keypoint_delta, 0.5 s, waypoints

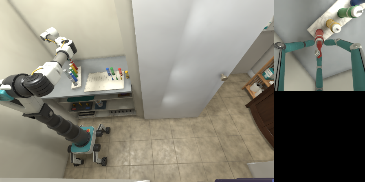R -822 804 1081, -2 100 1, -83 -1 -56, 29, tips 0 -21 199, 18 11 200, -18 10 199. Base. Camera 998, -8 81 59, 100 9 0

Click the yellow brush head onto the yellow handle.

R519425494504501501497501496t500500500i500500500m501501500 B500500500
